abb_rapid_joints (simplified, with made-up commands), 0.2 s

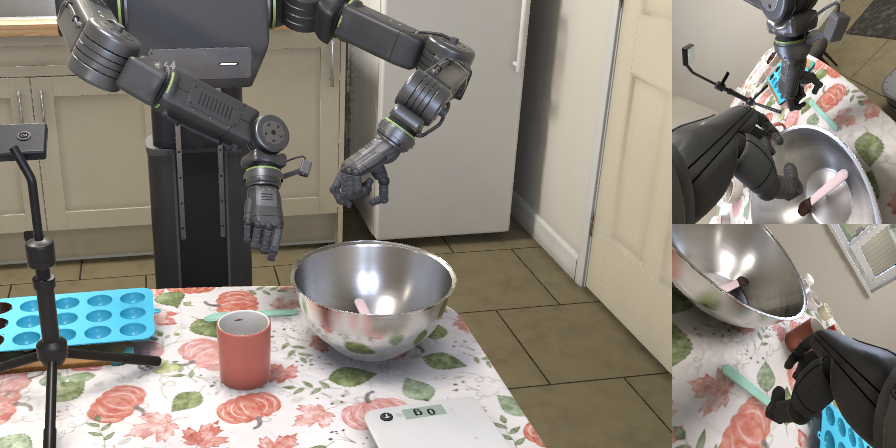R joints 88 -4 -121 90 -131 74 -72, 485 81 104, 1 -12 -99, 100 0 1, 15, tips 14 20 90, 14 59 92, 5 37 63, -8 34 56, -18 33 50. L joints 60 54 -59 89 102 -70 -67, 537 227 204, 15 -1 -99, -1 100 -1, 16, tips 14 -19 91, 14 -59 92, 5 -37 62, -8 -34 56, -17 -33 50. Torso joints 755. Camera 1895 -89 772, -90 18 -39, 19 98 1
T_ROB_R: MoveAbsJ [88.0,-4.0,-120.6,89.6,-131.0,74.2,-71.5], v10, fine, tool0;
T_ROB_R: g_MoveTo 14.9;
T_ROB_R: Set_thumb [13.6,20.3,90.3];
T_ROB_R: Set_index [14.0,58.8,91.8];
T_ROB_R: Set_middle [5.3,36.7,62.7];
T_ROB_R: Set_ring [-8.3,33.6,55.7];
T_ROB_R: Set_little [-17.8,32.9,50.2];
T_ROB_L: MoveAbsJ [59.5,53.5,-59.0,88.5,102.1,-70.0,-66.8], v10, fine, tool0;
T_ROB_L: g_MoveTo 15.9;
T_ROB_L: Set_thumb [14.0,-19.5,90.8];
T_ROB_L: Set_index [13.9,-59.2,91.6];
T_ROB_L: Set_middle [5.5,-36.7,62.2];
T_ROB_L: Set_ring [-8.0,-33.7,55.5];
T_ROB_L: Set_little [-17.5,-32.6,49.7];
Set_torso [754.6];

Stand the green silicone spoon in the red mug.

T_ROB_R: MoveAbsJ [75.8,-7.6,-118.1,76.7,-139.3,74.1,-76.3], v300, fine, tool0;
T_ROB_R: g_MoveTo 15.6;
T_ROB_R: Set_thumb [13.7,19.7,90.5];
T_ROB_R: Set_index [13.7,59.2,91.9];
T_ROB_R: Set_middle [5.3,36.7,62.9];
T_ROB_R: Set_ring [-8.3,33.6,56.1];
T_ROB_R: Set_little [-17.5,33.4,50.2];
T_ROB_L: MoveAbsJ [59.8,53.9,-59.2,89.0,102.6,-70.1,-66.5], v20, fine, tool0;
T_ROB_L: Set_thumb [14.0,-19.6,90.8];
T_ROB_L: Set_index [14.4,-58.8,91.6];
T_ROB_L: Set_middle [5.5,-36.7,61.8];
T_ROB_L: Set_ring [-8.1,-33.6,55.5];
T_ROB_L: Set_little [-18.0,-33.1,49.2];
